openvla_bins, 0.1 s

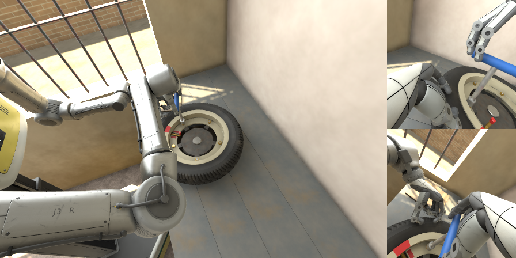R -79 -109 781, 16 57 80, -9 -80 59, 88, tips 9 -6 133, 25 89 136, 7 107 136, -11 94 131. L -103 -75 897, 62 78 7, -72 61 -34, 18, tips 16 -27 122, 18 -75 123, 7 -47 80, -11 -44 71. Base. Camera 768, -12 -59 -80

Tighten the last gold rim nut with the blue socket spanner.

130 129 127 128 129 129 179 128 128 128 128 128 128 128 128 128 128 128 128 128 128 128 128 128 128 53 128 128 128 128 128 128 128 128 128 128 128 128 128 128 128
